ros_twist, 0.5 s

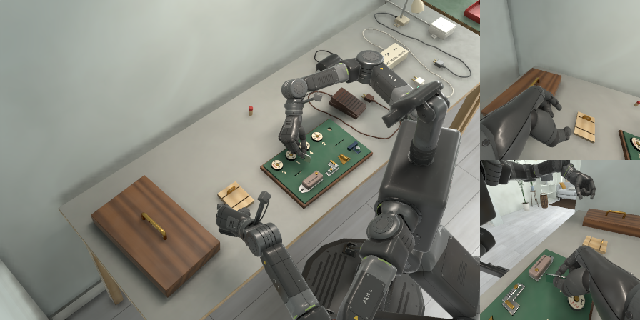R 381 -93 87, -56 14 -82, 21 98 2, 0, tips 15 41 124, 16 54 125, 6 45 63, -10 42 56, -22 41 51. L 479 262 184, 15 -69 -71, -98 -21 0, 24, tips 16 -20 124, 15 -74 125, 6 -43 74, -10 -40 66, -22 -39 60. Base. Camera 191 958 1406, 23 -56 -80, -91 -41 3

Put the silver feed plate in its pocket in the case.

right_twist: {linear: {x: -0.053, y: -0.087, z: 0.002}, angular: {x: 0.02, y: 0.01, z: 0.71}}
right_gripper: {position: 0.000}
right_thumb: {thumb_x: 0.000, thumb_y: 0.000, thumb_z: 0.000}
right_index: {index_x: 0.000, index_y: 0.000, index_z: 0.000}
right_middle: {middle_x: 0.000, middle_y: 0.000, middle_z: 0.000}
right_ring: {ring_x: 0.000, ring_y: 0.000, ring_z: 0.000}
right_little: {little_x: 0.000, little_y: 0.000, little_z: 0.000}
left_twist: {linear: {x: 0.000, y: 0.000, z: 0.000}, angular: {x: 0.00, y: 0.00, z: 0.00}}
left_gripper: {position: 0.024}
left_thumb: {thumb_x: 0.000, thumb_y: 0.000, thumb_z: 0.000}
left_index: {index_x: 0.000, index_y: 0.000, index_z: 0.000}
left_middle: {middle_x: 0.000, middle_y: 0.000, middle_z: 0.000}
left_ring: {ring_x: 0.000, ring_y: 0.000, ring_z: 0.000}
left_little: {little_x: 0.000, little_y: 0.000, little_z: 0.000}
cmd_vel: {linear: {x: 0.000, y: 0.000}, angular: {z: 0.000}}
